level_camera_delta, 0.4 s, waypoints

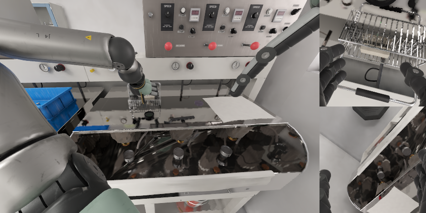R 186 65 125, 0 100 0, -75 0 67, 126, tips 0 -75 145, 23 74 147, 0 74 147, -23 74 147. L -72 263 526, 9 71 70, -98 18 -5, 83, tips 0 52 145, 23 -49 147, 0 -49 147, -23 -49 147. Camera 349, 0 54 84, 100 0 0

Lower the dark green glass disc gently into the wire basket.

R499500500500500500500 L504501441481508499475t500488500i500510500m500512500r500510500
